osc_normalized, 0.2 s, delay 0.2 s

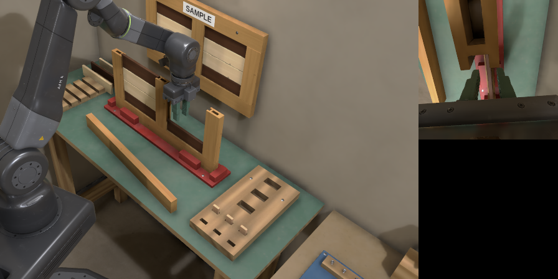R 518 -210 158, 0 0 -100, 94 -33 0, 28. Base. Camera -413 -644 973, 70 25 -66, 40 -91 8

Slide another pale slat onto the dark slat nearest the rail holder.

[0.030, 0.074, 0.283, 0.000, 0.000, 0.000, 0.49, 0.000, 0.000, 0.000]
